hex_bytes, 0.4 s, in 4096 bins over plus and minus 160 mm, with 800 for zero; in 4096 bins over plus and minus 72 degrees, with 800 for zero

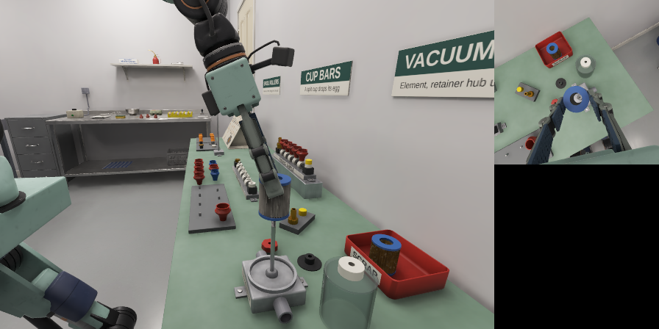R 40 134 375, 37 93 -3, -5 -1 -100, 52. Camera 366, 0 29 96, 100 0 0

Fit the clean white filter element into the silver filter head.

7DE7FC851800800800A9D
